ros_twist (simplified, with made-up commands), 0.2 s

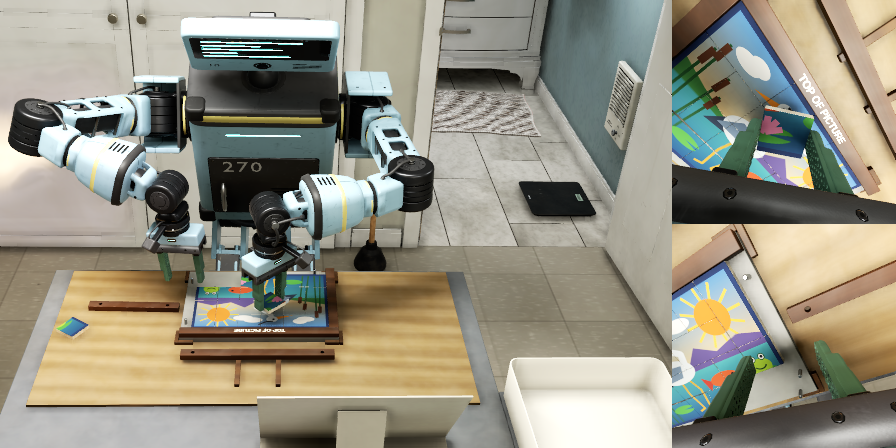R 421 -164 84, 0 11 -99, -23 -97 -10, 63. L 497 19 79, 0 0 -100, 68 -74 0, 47. Base. Camera 1920 44 1173, -84 6 -54, 5 100 4

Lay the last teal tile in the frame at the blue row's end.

right_twist: {linear: {x: 0.102, y: -0.255, z: -0.006}, angular: {x: -0.11, y: 0.04, z: -0.42}}
right_gripper: {position: 0.063}
left_twist: {linear: {x: -0.154, y: -0.122, z: -0.012}, angular: {x: 0.00, y: -0.02, z: -0.85}}
left_gripper: {position: 0.043}
cmd_vel: {linear: {x: 0.000, y: 0.000}, angular: {z: 0.00}}
